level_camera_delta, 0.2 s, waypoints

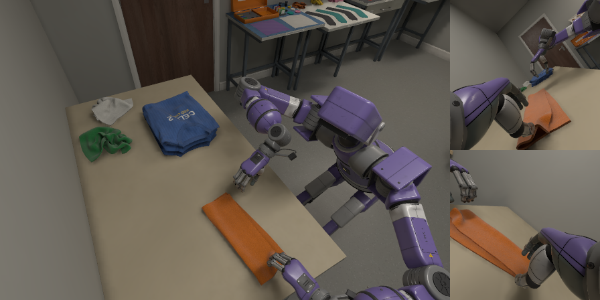R 98 795 567, -21 97 -16, -75 -26 -61, 41, tips 15 19 124, 21 75 126, 4 75 125, -13 75 122. L 187 825 284, -37 81 46, 51 59 -62, 37, tips 15 -21 124, 21 -73 125, 4 -74 125, -12 -74 122. Base. Camera 1697, 1 73 69, 100 -2 0

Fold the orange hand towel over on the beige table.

R500500500500500500499t500500500i500499500m500499500r500500500 L498508499501516502499t500500500i500500500m500501500r500500500 B500500500
